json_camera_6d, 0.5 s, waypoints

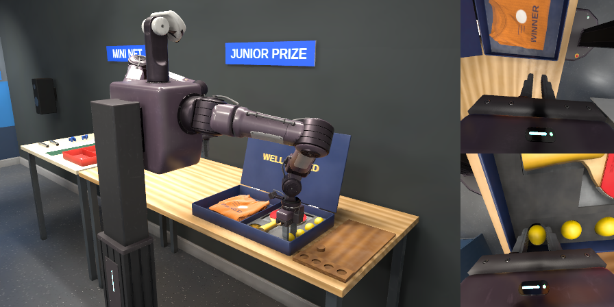R 216 310 1369, 1 96 27, 69 -20 70, 35. L -113 4 1655, 6 97 22, -69 20 -70, 16. Base. Camera 1500, -1 -96 -27
{"right": {"position": [0.216, 0.310, 1.369], "rotation": [-0.725, -0.181, 0.664, 0.688, -0.198, 0.698], "gripper": 0.035}, "left": {"position": [-0.113, 0.004, 1.655], "rotation": [0.726, 0.111, -0.679, -0.685, 0.202, -0.700], "gripper": 0.016}, "base": [0.000, 0.000, 0.000]}

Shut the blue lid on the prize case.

{"right": {"position": [0.215, 0.309, 1.369], "rotation": [-0.725, -0.181, 0.665, 0.689, -0.200, 0.697], "gripper": 0.047}, "left": {"position": [-0.113, 0.003, 1.654], "rotation": [0.726, 0.110, -0.679, -0.685, 0.202, -0.700], "gripper": 0.016}, "base": [0.000, 0.000, 0.000]}
